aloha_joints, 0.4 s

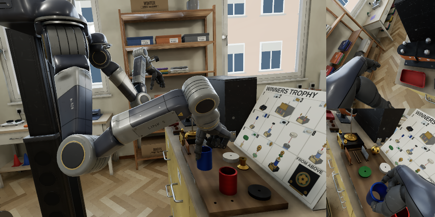R joints 63 31 -49 91 61 -92 -34, 453 -258 108, -17 22 -96, 80 60 0, 27, tips 15 17 124, 14 74 125, 6 44 68, -9 40 61, -21 39 55. L joints 8 39 34 123 -24 -116 -17, 374 428 261, 0 0 -100, -72 -69 0, 96, tips 15 12 123, 21 -106 124, 4 -106 125, -13 -107 122, -28 -104 102. Torso joints 710. Base. Camera 287 -770 361, 9 98 -20, 99 -11 -7
[0.139, 0.689, 0.586, 2.143, -0.417, -2.018, -0.293, 1.00, 0.015, 0.012, 0.123, 0.021, -0.106, 0.124, 0.004, -0.106, 0.125, -0.013, -0.107, 0.122, -0.028, -0.104, 0.102, 1.103, 0.540, -0.848, 1.583, 1.060, -1.603, -0.595, 0.28, 0.015, 0.017, 0.124, 0.014, 0.074, 0.125, 0.006, 0.044, 0.068, -0.009, 0.040, 0.061, -0.021, 0.039, 0.055, 0.710, 0.000, 0.000, 0.000]

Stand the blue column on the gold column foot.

[0.140, 0.689, 0.585, 2.143, -0.417, -2.018, -0.293, 1.00, 0.015, 0.012, 0.123, 0.021, -0.106, 0.124, 0.004, -0.106, 0.125, -0.013, -0.107, 0.122, -0.028, -0.104, 0.102, 0.894, 0.670, -0.865, 1.647, 1.135, -1.619, -0.403, 0.13, 0.016, 0.033, 0.122, 0.016, 0.058, 0.122, 0.006, 0.044, 0.064, -0.010, 0.041, 0.058, -0.021, 0.040, 0.053, 0.710, 0.000, 0.000, 0.000]
